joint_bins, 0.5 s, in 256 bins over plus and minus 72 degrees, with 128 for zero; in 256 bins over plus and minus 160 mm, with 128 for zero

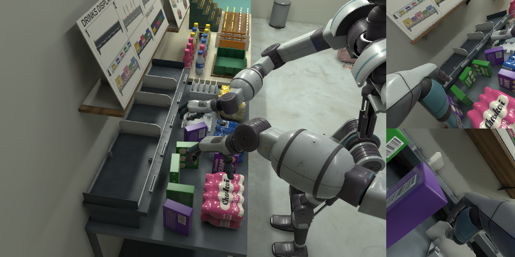R joints 54 35 -74 102 -20 -71 69, 726 -101 87, 49 -27 -83, 87 15 46, 14, tips 21 41 153, 30 75 155, 6 75 154. L joints 58 87 -53 123 70 -48 20, 562 407 308, 0 2 -100, -94 35 0, 119, tips 21 14 152, 30 -130 154, 6 -130 154. Torso joints 535. Base. Camera 562 1095 1089, 8 -74 -67, -99 -15 5

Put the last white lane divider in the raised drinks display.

128 127 126 125 126 130 131 30 128 128 128 128 128 128 128 128 128 128 128 128 128 128 128 128 255 128 128 128 128 128 128 128 128 128 127 128 128 128
